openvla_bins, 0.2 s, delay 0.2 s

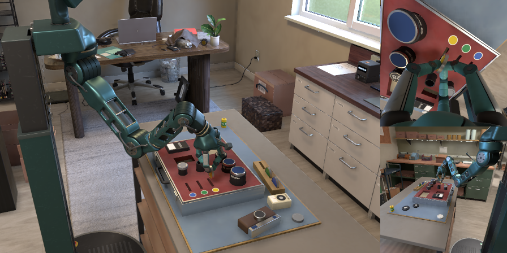R 68 148 1388, 8 88 46, -95 21 -24, 4, tips 0 -14 152, 7 4 149, -7 4 150. Base. Camera 885, -1 -89 -45

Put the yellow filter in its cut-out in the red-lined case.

128 128 128 128 128 128 0 128 128 128 129 127 128 128 128 128 128 128 128
